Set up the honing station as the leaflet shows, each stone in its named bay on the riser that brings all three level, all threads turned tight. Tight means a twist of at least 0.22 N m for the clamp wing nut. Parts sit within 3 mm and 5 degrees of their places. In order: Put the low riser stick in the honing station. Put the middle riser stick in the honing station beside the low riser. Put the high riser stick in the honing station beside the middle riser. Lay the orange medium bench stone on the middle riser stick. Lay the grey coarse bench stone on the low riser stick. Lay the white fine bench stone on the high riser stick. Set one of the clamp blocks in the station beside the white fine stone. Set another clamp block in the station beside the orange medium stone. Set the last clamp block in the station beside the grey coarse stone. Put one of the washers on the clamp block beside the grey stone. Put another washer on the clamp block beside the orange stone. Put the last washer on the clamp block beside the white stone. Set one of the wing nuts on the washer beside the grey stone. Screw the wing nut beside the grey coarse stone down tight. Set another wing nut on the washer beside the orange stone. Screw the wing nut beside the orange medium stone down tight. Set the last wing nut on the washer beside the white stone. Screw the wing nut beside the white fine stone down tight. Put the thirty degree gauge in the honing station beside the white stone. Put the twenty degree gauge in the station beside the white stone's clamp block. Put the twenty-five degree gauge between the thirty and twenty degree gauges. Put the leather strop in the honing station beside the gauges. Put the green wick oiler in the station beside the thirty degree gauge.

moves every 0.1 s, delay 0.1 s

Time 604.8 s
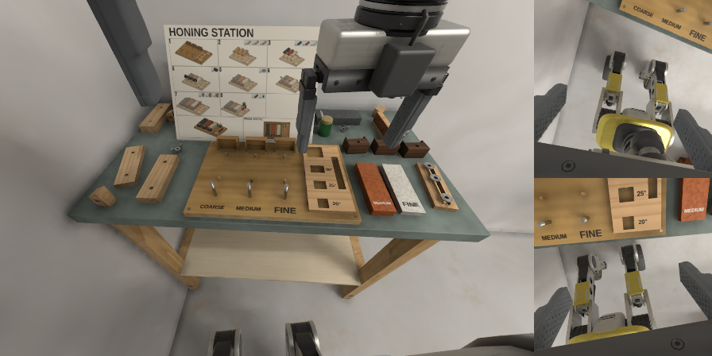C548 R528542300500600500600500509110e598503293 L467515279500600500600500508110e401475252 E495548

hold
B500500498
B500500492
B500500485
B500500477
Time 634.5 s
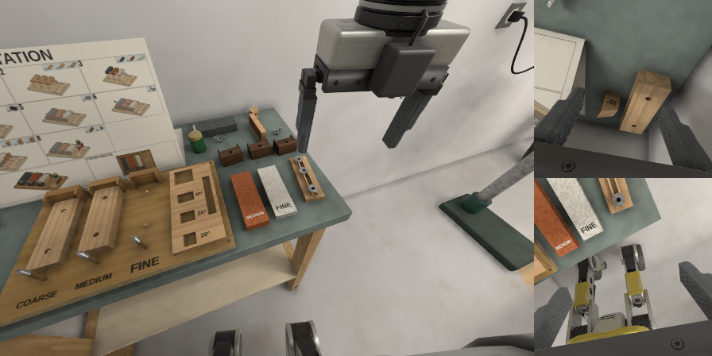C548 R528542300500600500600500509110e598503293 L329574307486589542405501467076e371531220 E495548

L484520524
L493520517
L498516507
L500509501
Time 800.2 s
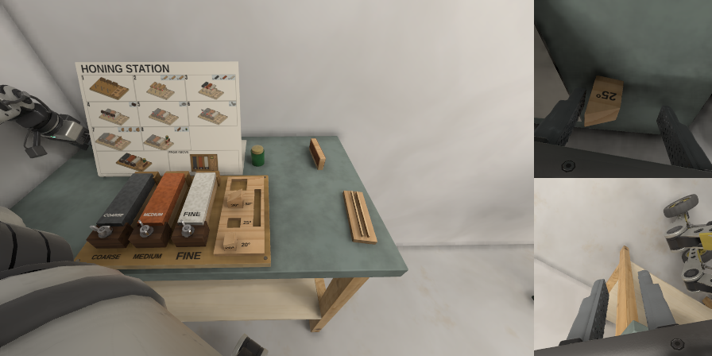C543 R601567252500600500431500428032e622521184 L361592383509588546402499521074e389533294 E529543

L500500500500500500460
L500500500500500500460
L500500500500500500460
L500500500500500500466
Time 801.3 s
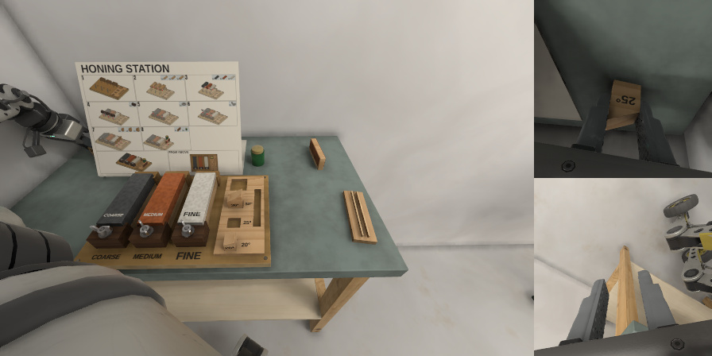C543 R601567252500600500431500428032e623521184 L361590383509588546402499521027e389533293 E529543

L501469471e485517465
L500470461
L501473457
L501477461499500500500
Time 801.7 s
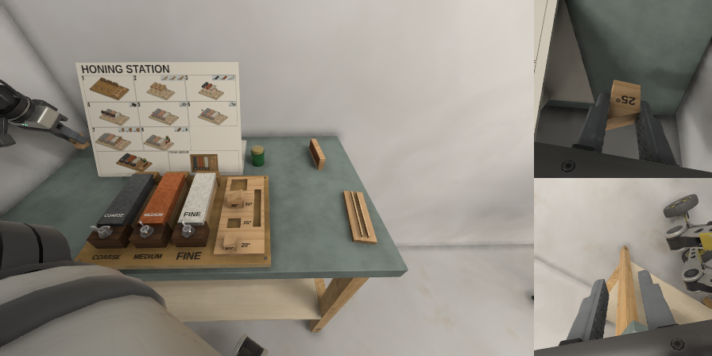C543 R601567252500600500431500428032e623521184 L362577372510588547402500521027e383539280 E529543

L501482468
L501489477
L501494486
L501497494
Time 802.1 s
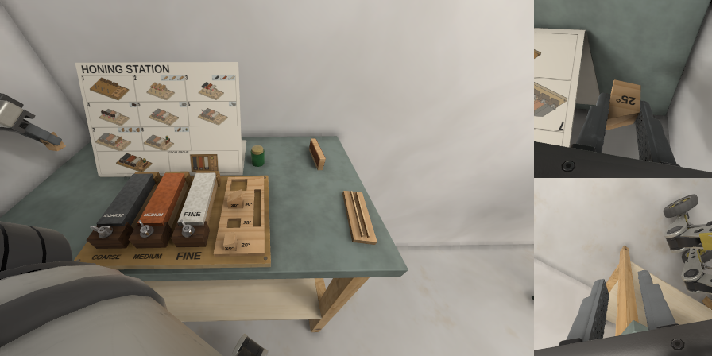C543 R601567252500600500431500428032e623521184 L362568357509588546402500521027e381542268 E529543

L500499498500500500500
L500500500
hold
hold
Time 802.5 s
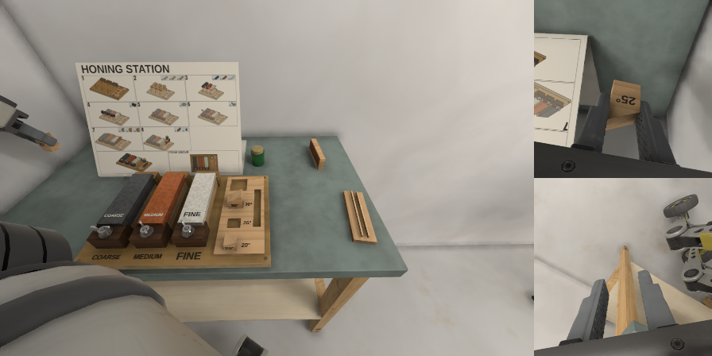C543 R601567252500600500431500428032e623521184 L362568355510588546402500521027e381543266 E529543

hold
L501500501
L502500502 B500500501
R500500501 B500500503
R499500502 L501500501 B500500504
R499500502500499500500 L502500502500501500500e501503503 B500500505
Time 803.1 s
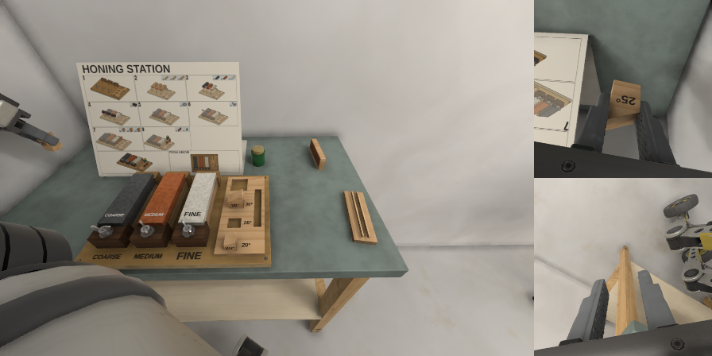C543 R601567252500600500431500428032e622521184 L363568356510588546402500521027e381542266 E529543

R499500502 L504500504 B500500506
L505500505500501500500 B500500507
R500500502 L505500505500501500500 B500500508
R500500502 L507500506500501500500 B500500509
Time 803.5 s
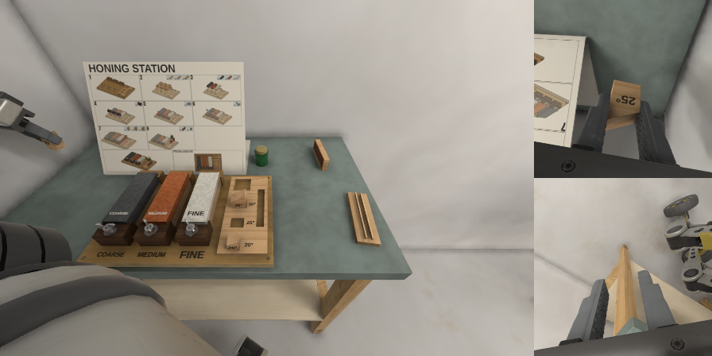C543 R601567253500600500432500427032e623521185 L364568357510588546402500522027e381543268 E529543

R499500502500499500500 L508500507500502500500 B500500510
R499500502 L509500508 B500500511
R499500502 L510500509500502499500 B500500513
L511500510500502499500 B500500514
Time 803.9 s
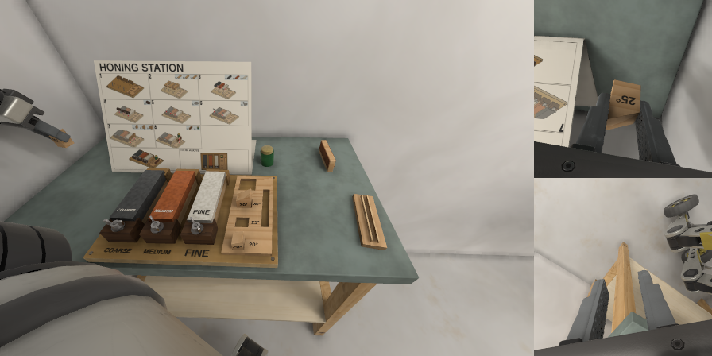C543 R600567254500600500432500426032e623521186 L367568361511588546403500524027e381542270 E529543

R500500502500499500500 L512500511500503500500 B500500515
R500500502 L514499512500503500500 B500500515
L515500513500503500500 B500500516
R499500501 L516500513500503500500 B500500517
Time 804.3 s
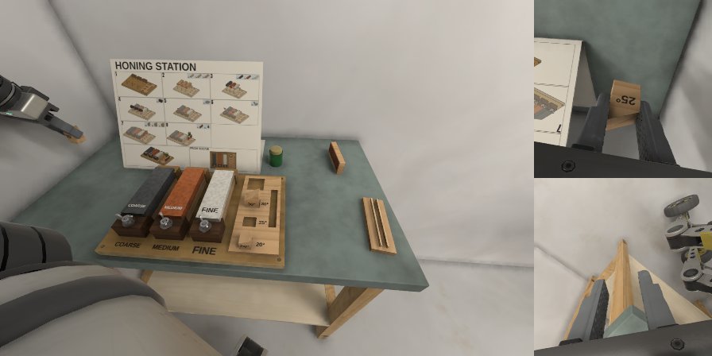C543 R600567255500600500433500426032e623520187 L373568365513588545404500528027e382540274 E529543

R499500502 L516500513500503500500e503499511 B500500518
L518500514501503500500 B500500519
R500500501500499500500 L519500515501504500500 B500500520
R500500501 L520499514500504500500 B500500521
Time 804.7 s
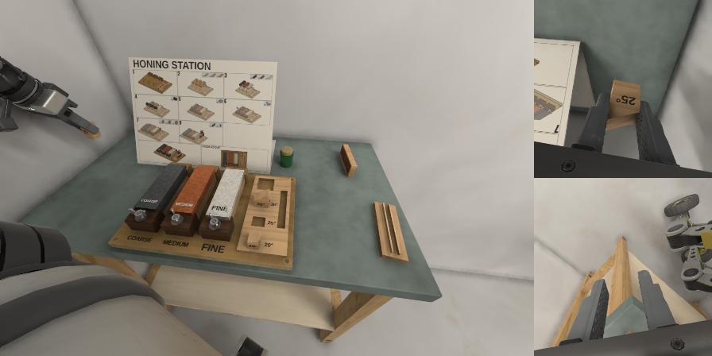C543 R600567255500600500433500426032e623520188 L380568371515588545405500532027e383539278 E529543

R499500502 L521499515500504500500 B500500521
L522500516500504500500 B500500521
L524500516500504500500 B500500522
R500500501 L525500515500504500500 B500500523
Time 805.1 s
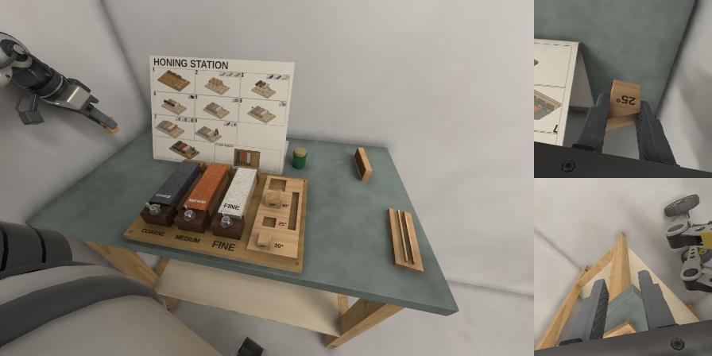C543 R600567256500600500434500425032e623520188 L390568378518588543408500538027e385536284 E529543

L525500515500505500500 B500500523
L525500515500505500500 B500500523
L526500515500504500500 B500500524
R500500501500499500500 L527500515500504500500 B500500524
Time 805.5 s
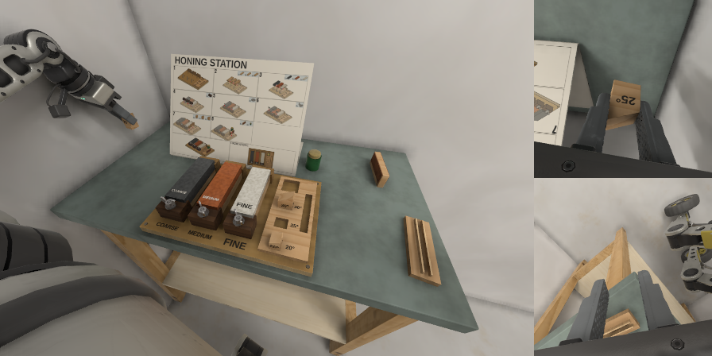C543 R600567256500600500434500425032e623519189 L401568385521588542411500545027e388533291 E529543

L528500515500505500500 B500500524
L529499514500505500500 B500500524
L529499514500505500500 B500500525
R499500500 L529500513500505500500 B500500525
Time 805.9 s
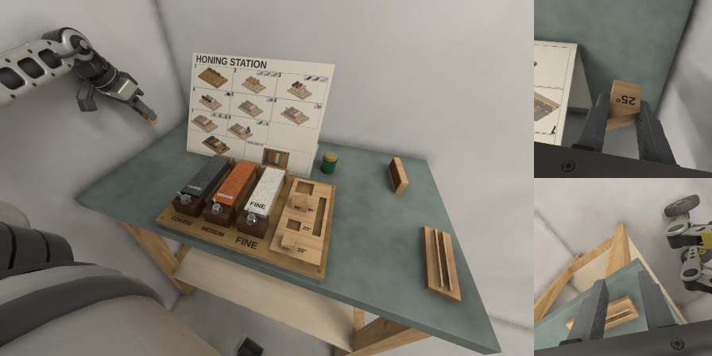C543 R600567257500600500434500425032e623519189 L413568392524588540414500551027e392529298 E529543

L529500513500505500500 B500500524
R500500500 L530500513501505500500 B500500524
L531499512501505500500 B500500524
L530500511500505500500e515493514 B500500524
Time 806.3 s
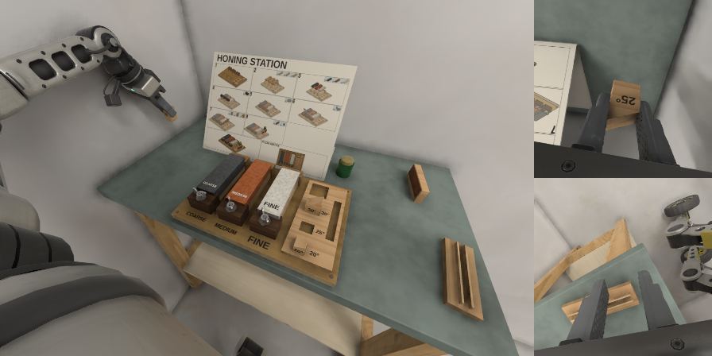C543 R599567257500600500434500425032e623519189 L427568398527588538418500558027e398527306 E529543

L530500510500505500500e516490515 B500500524
L530499510500504500500e516494514 B500500524
L531499509500504499500e517496515 B500500523
R500500499 L530501509500505500500 B500500522
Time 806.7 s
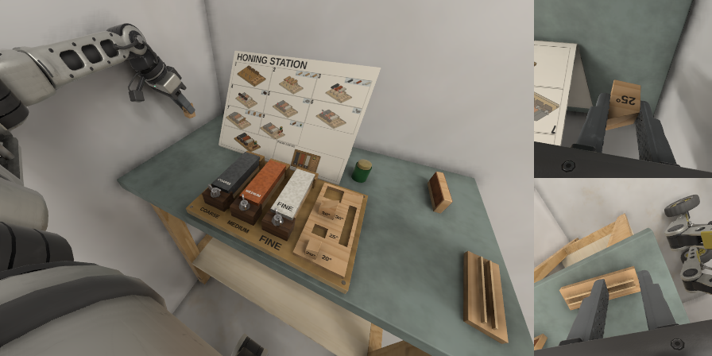C543 R599567257500600500434500425032e623519189 L440567402529588536423500563027e405524313 E529543

L530499508500505500500 B500500522
R500500499 L530499507500504500500 B500500522
R500500499500501500500 L529500506500504500500 B500500521
R501500499 L528501506500505500500 B500500520
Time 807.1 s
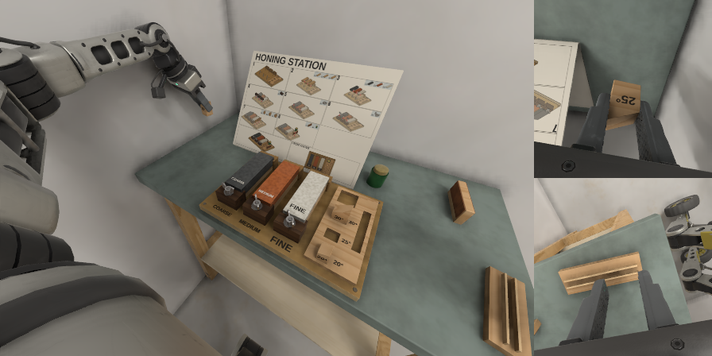C543 R599567256500600500434500425032e623519189 L454567406532588534427500569027e413522319 E529543

R501500499 L527500506501505500500 B500500519
R501500499 L527500504500504500500 B500500519
R500500499 L526499504500503500500 B500500518
R500500499 L525499504500504500500 B500500517
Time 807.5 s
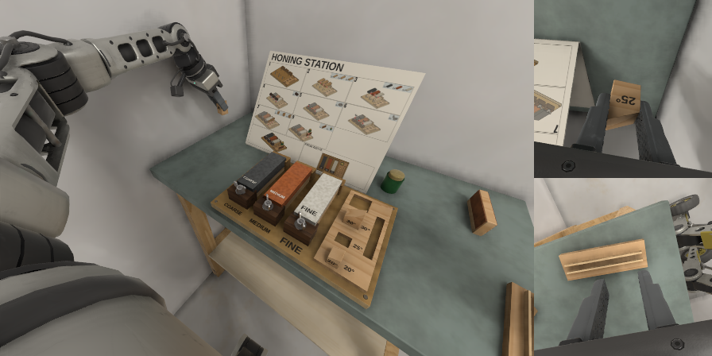C543 R600567256500600500434500425032e623520188 L466568408534588532432500574027e421522323 E529543

R500500498 L524500503500504500500 B500500516
R501500498500501500500 L523500502500503500500 B500500516
L521500502500503499500 B500500515
R501500499 L520500502500503499500 B500500514
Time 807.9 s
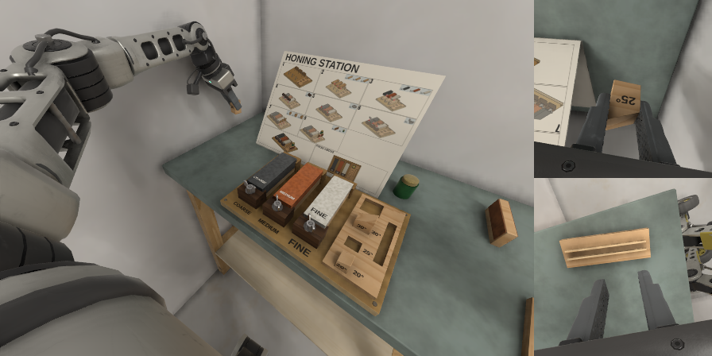C543 R600567255500600500433500426032e623520187 L477567409536588530436500577027e429522327 E529543

L520500502500503500500 B500500512
R500500498 L519500501500503501500 B500500511
R501500498500501500500 L517500501500503500500 B500500510
R501500498 L515500501501502500500 B500500509
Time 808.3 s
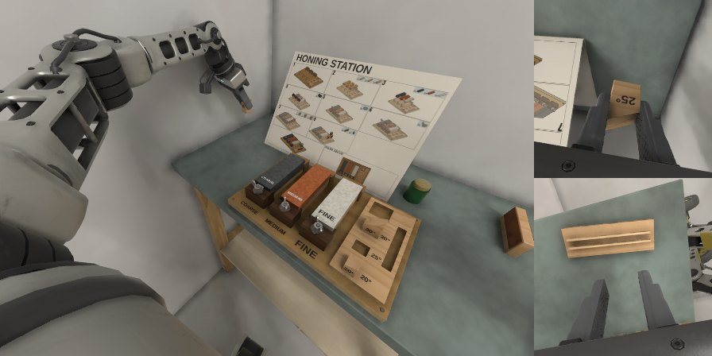C543 R600567255500600500433500426032e623520187 L486568410537588528440500580027e436522329 E529543

L514500501501502500500 B500500508
R500500498 L513500500500502500500 B500500507
L510500500 B500500506
R501500498 L509500500500501500500 B500500505
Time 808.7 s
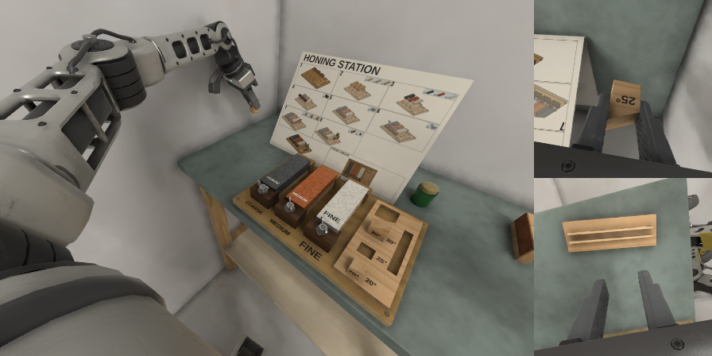C543 R600567254500600500432500427032e623521186 L492567410539588527443500582027e441522330 E529543

R501500498500501500500 L508500500 B500500504
R501500498 L507500500500501500500
R500500498 L505500500500501500500
R500500498 L504500500500501500500
